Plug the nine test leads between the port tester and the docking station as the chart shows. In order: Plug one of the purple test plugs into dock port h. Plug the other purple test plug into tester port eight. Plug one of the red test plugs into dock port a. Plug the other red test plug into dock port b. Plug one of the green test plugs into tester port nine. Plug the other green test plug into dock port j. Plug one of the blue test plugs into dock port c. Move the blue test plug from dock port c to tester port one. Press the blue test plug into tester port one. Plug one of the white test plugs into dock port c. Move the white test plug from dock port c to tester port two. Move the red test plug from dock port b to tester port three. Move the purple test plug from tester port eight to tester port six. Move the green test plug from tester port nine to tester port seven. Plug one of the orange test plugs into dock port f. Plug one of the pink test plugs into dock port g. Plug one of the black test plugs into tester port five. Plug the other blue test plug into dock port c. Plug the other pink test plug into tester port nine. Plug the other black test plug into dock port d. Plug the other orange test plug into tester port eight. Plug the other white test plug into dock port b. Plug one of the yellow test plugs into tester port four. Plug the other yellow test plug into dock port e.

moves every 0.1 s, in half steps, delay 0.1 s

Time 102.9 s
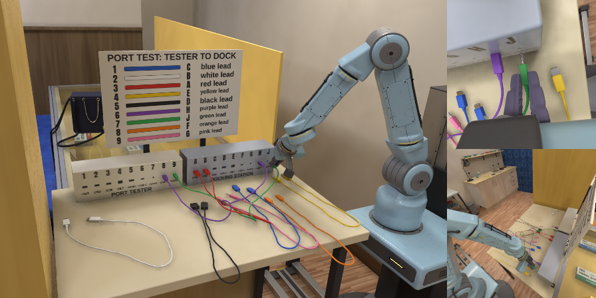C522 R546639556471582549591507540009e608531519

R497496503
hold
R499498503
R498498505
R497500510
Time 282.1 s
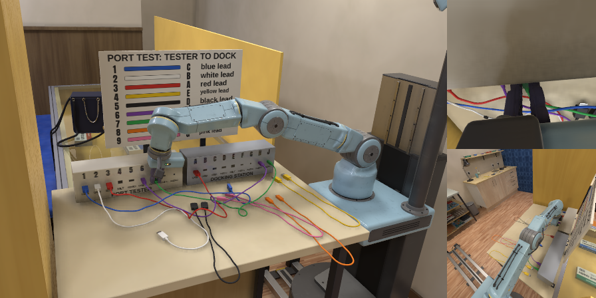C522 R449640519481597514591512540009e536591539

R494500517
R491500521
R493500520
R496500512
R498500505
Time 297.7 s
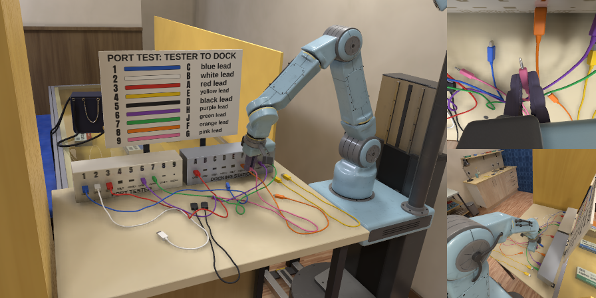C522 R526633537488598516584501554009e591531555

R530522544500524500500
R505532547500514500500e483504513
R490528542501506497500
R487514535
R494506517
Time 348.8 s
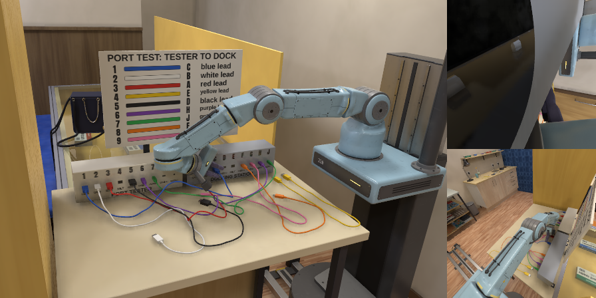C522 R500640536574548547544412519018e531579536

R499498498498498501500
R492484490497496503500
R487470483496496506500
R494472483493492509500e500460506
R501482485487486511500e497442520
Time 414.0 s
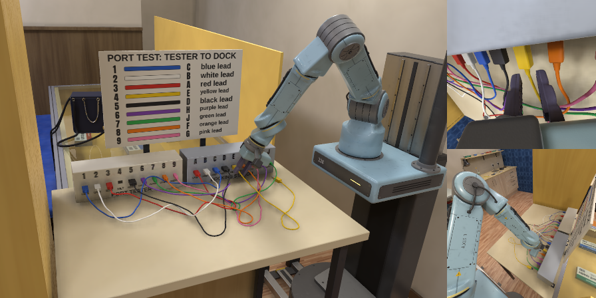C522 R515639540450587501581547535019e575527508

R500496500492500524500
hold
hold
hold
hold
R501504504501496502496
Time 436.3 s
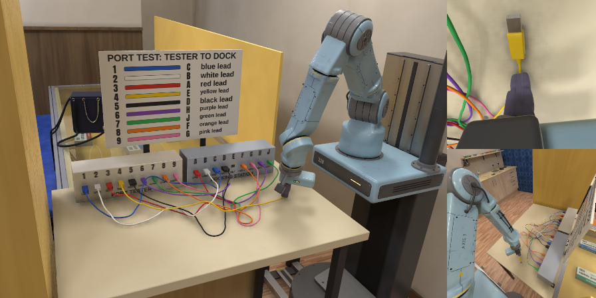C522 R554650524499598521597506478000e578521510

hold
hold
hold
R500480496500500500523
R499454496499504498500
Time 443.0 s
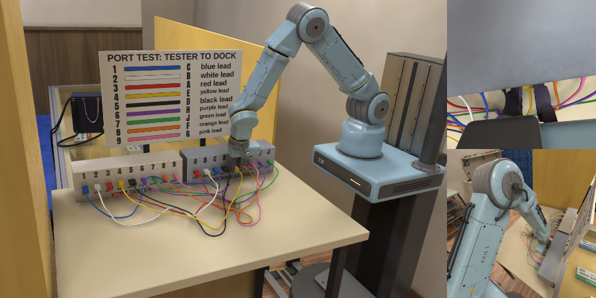C522 R513640546493598517592500540014e557518540

R494500517
R493500520
R493500520
R493500515
R495500515503500501500
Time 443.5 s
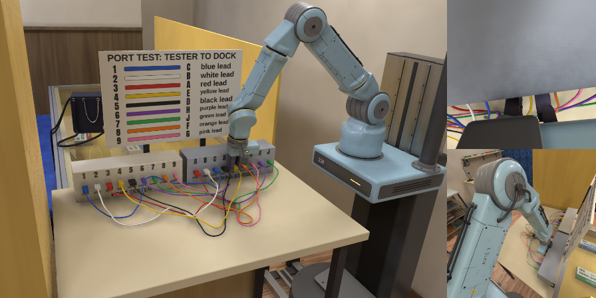C522 R512640548493598517592500540014e556518542

R497500508
R501500502
R500500500
hold
hold
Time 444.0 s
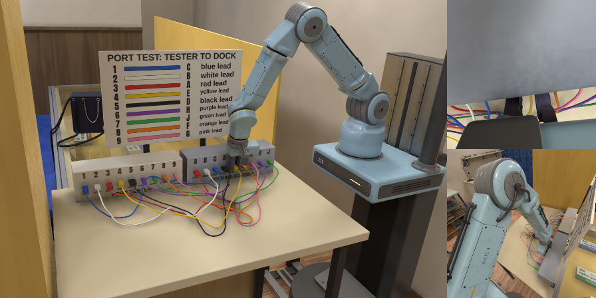C522 R512640548493598517592500540014e556518541

R498500507
R495500510
R494500513
R493500515
hold
hold
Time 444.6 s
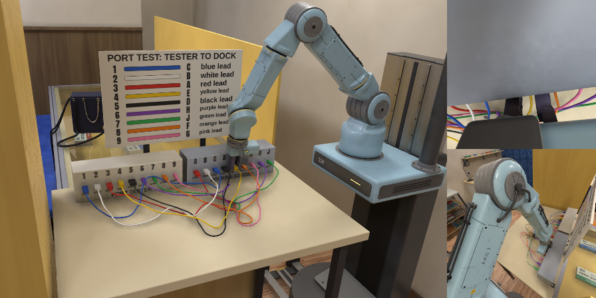C522 R512640548493598517592500540014e556518542

R497500508
R500500500
R502500499
hold
hold
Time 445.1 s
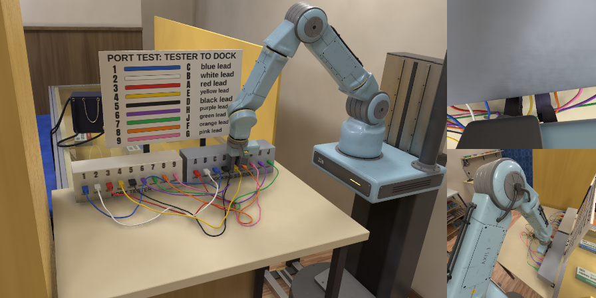C522 R512640548493598518592500540014e556518540

R500500500500500500515
R500500500500500500509
hold
hold
hold
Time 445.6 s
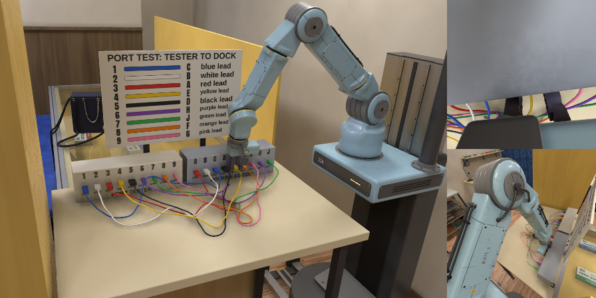C522 R512640548492598517592500540023e556518540

R499498498
R499486492
R501464485
R496442472
R484430457503498501500
R472422449
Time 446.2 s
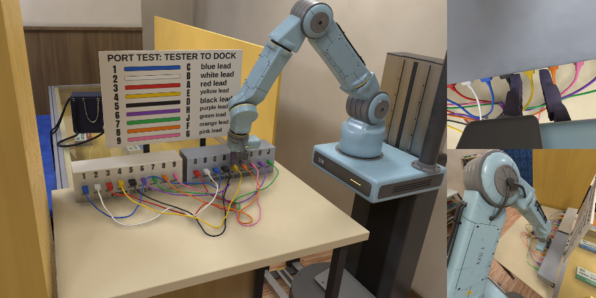C522 R511630543492598518592500540023e563513539

R469420447504500500500
R467420446505498502500
R465420441
R461430438503498501500
R457442433505498502500
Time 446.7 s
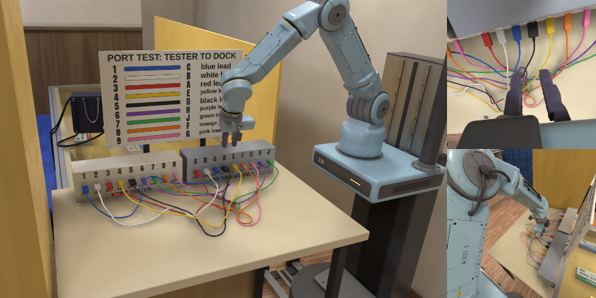C522 R502608527490597521591500542023e570509535

R455460421505498502500
R451476411503498503500
R451492411503498503500
R450500408505498502500
R454506413
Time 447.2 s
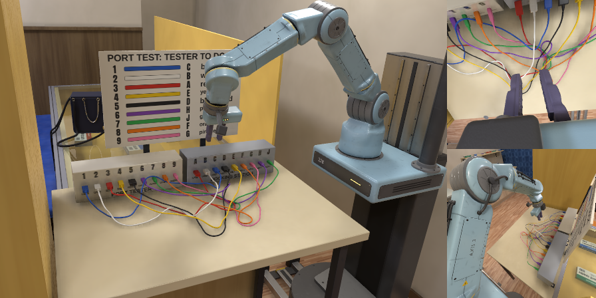C522 R490600505488596525590500543023e564523523

R456506418503498501500
R463504431
R472504444501498502500
R480504465
hold
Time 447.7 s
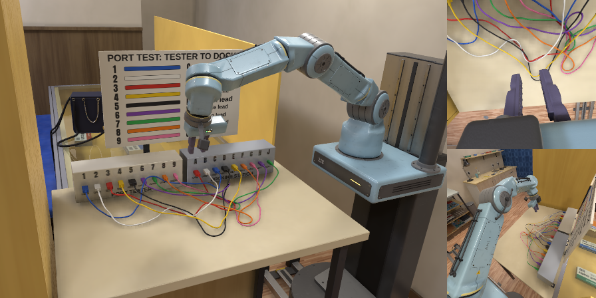C522 R480601486487596527590500544023e556542514

R497500499
hold
hold
hold
hold
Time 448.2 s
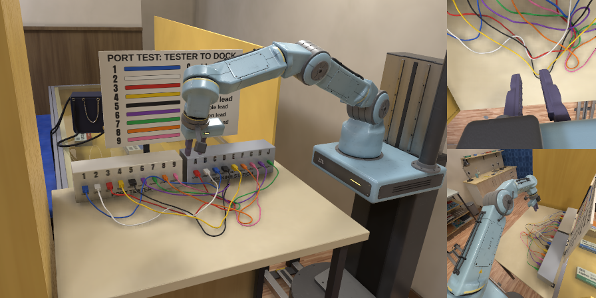C522 R480602485487596527590500545023e555542514

hold
hold
hold
hold
hold
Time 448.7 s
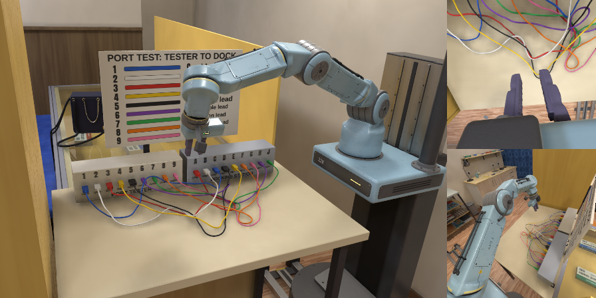C522 R480602485487596526590500545023e555542514

done
